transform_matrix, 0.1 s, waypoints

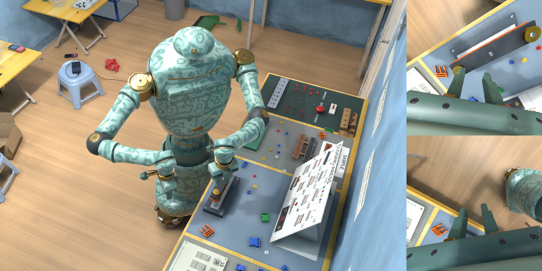R 492 -267 118, 0 0 -100, -100 -1 0, 27. L 552 -51 160, 0 0 -100, -4 100 0, 34. Base. Camera 1425 -498 1479, -63 26 -73, 38 93 1
right matrix: 0.008 -1.000 0.003 0.492 -1.000 -0.008 -0.003 -0.267 0.003 -0.003 -1.000 0.118; gripper: 0.027
left matrix: -0.999 -0.040 0.004 0.552 -0.040 0.999 -0.004 -0.051 -0.004 -0.004 -1.000 0.160; gripper: 0.034
base: 0.000 0.000 0.000

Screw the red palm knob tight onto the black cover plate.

right matrix: 0.014 -1.000 0.003 0.492 -1.000 -0.014 -0.005 -0.266 0.005 -0.003 -1.000 0.119
left matrix: -0.980 -0.201 -0.005 0.536 -0.201 0.980 -0.003 -0.013 0.005 -0.002 -1.000 0.165
